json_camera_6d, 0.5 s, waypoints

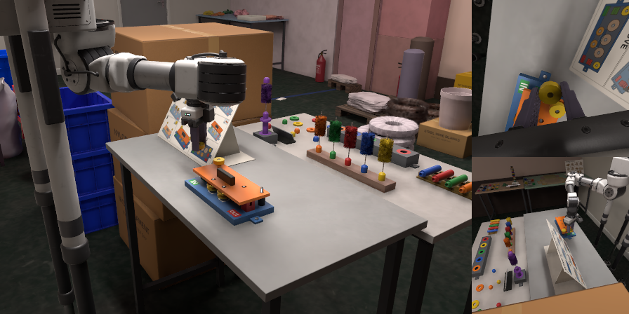R -107 -36 1264, 0 93 38, 41 -34 84, 32. Base. Camera 550, 0 -93 -38
{"arm": {"position": [-0.107, -0.036, 1.264], "rotation": [-0.911, -0.154, 0.382, 0.412, -0.343, 0.844], "gripper": 0.032}, "base": [0.000, 0.000, 0.000]}

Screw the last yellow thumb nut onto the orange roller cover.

{"arm": {"position": [0.012, -0.002, 1.128], "rotation": [-0.986, 0.068, -0.152, -0.166, -0.375, 0.912], "gripper": 0.000}, "base": [0.000, 0.000, 0.000]}
